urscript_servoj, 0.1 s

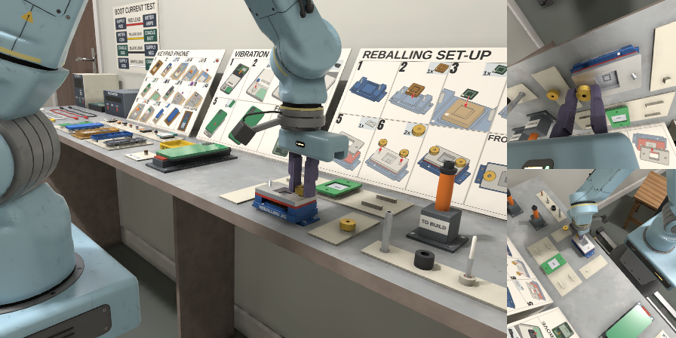R joints 43 22 19 124 -23 42 -20, 410 -188 54, 0 0 -100, 13 99 0, 20. Torso joints 412. Camera -29 -548 237, 66 70 -27, 73 -69 2
servoj([0.7570, 0.3799, 0.3241, 2.1651, -0.3956, 0.7297, -0.3413])
rq_move(182)
set_torso([0.412])

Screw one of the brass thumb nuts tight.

servoj([0.6408, 0.3806, 0.1861, 2.1441, -0.3107, 0.7230, 0.0853])
rq_move(255)
